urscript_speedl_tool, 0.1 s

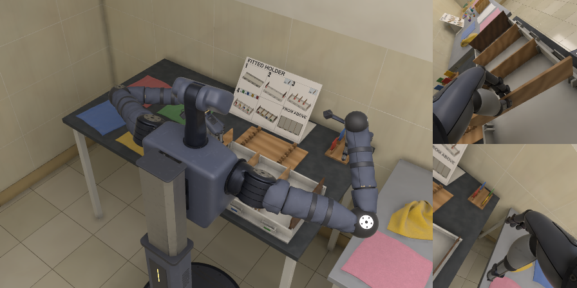R 510 1017 1148, 0 100 0, 59 0 81, 96, tips 15 -12 123, 21 106 124, 4 106 125, -13 107 122, -28 104 102. L 15 1220 1389, 3 100 -4, -79 5 61, 0, tips 14 -40 124, 23 -55 126, 7 -56 125, -11 -42 56, -22 -42 51. Base. Camera 1336, 2 66 75, 100 -2 0

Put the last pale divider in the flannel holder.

speedl(in_tool([0.000, 0.000, 0.000, 0.00, 0.00, 0.00]), a=5) # right
rq_move(0) # right
set_thumb([0.000, 0.000, 0.000]) # right
set_index([0.000, 0.000, 0.000]) # right
set_middle([0.000, 0.000, 0.000]) # right
set_ring([0.000, 0.000, 0.000]) # right
set_little([0.000, 0.000, 0.000]) # right
speedl(in_tool([0.000, 0.000, 0.000, 0.00, 0.00, 0.00]), a=5) # left
rq_move(255) # left
set_thumb([0.000, 0.000, 0.000]) # left
set_index([0.000, 0.000, 0.000]) # left
set_middle([0.000, 0.000, 0.000]) # left
set_ring([0.000, 0.000, 0.000]) # left
set_little([0.000, 0.000, 0.000]) # left
set_base([0.000, 0.000, 0.00])
